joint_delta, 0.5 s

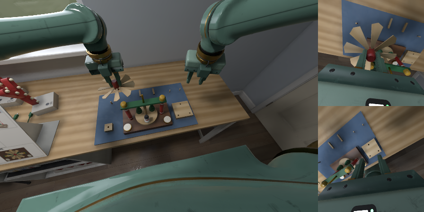R joints 133 49 -122 128 120 -87 119, 421 -218 260, 16 -5 -99, -34 -94 -1, 38. L joints 107 27 -98 96 129 -103 100, 500 103 233, 0 1 -100, 0 -100 -1, 25. Torso joints 299. Base. Camera 149 -14 569, 51 -11 -85, -21 -98 0

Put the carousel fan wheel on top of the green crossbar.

R500500500500500500500500 L583392499555579516643475
